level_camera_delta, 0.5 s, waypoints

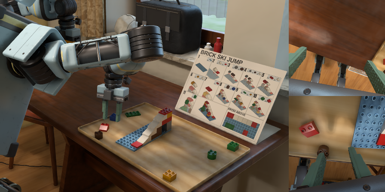R -114 622 1239, -5 99 -15, 92 -1 -38, 44. L -321 466 1524, 0 100 0, 80 0 -60, 110. Base. Camera 711, 1 39 92, 100 -2 0

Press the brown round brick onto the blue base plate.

R451535488496539503500 L500500500
